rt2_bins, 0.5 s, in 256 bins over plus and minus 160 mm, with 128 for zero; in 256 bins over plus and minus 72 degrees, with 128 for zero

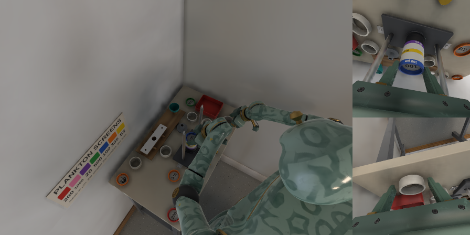R 500 -305 21, 49 22 -85, -41 91 0, 75. L 489 -46 123, 48 22 -85, -41 91 0, 56. Base. Camera 116 291 1051, 46 -30 -83, -57 -82 -1

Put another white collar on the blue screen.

0 128 129 132 128 128 128 135 124 127 132 128 128 127 87 128 128 128
